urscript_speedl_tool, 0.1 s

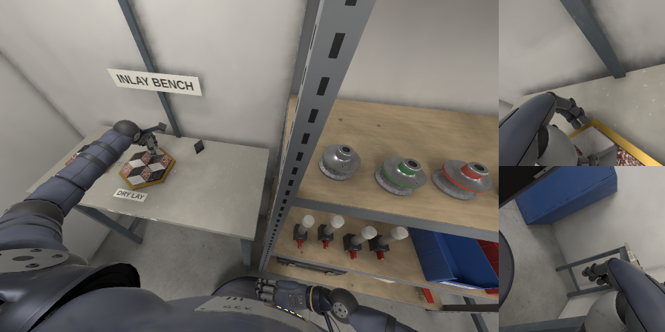R 87 733 49, -27 88 40, -96 -20 -19, 96, tips 15 -12 123, 21 106 124, 4 106 125, -13 107 122, -28 104 102. L -419 577 550, -1 100 1, 37 2 -93, 43, tips 15 -17 124, 24 -75 125, 6 -75 125, -10 -43 56, -22 -41 51. Base. Camera 1441, 0 79 62, 100 0 0

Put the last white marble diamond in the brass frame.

speedl(in_tool([0.000, 0.000, 0.000, 0.00, 0.00, 0.00]), a=5) # right
rq_move(0) # right
set_thumb([0.000, 0.000, 0.000]) # right
set_index([0.000, 0.000, 0.000]) # right
set_middle([0.000, 0.000, 0.000]) # right
set_ring([0.000, 0.000, 0.000]) # right
set_little([0.000, 0.000, 0.000]) # right
speedl(in_tool([0.116, 0.020, -0.089, 0.01, 0.00, -0.42]), a=5) # left
rq_move(127) # left
set_thumb([0.000, 0.000, 0.000]) # left
set_index([0.000, -0.009, -0.001]) # left
set_middle([0.000, 0.000, 0.000]) # left
set_ring([0.001, 0.006, 0.021]) # left
set_little([-0.002, 0.005, 0.015]) # left
set_base([0.000, 0.000, 0.00])
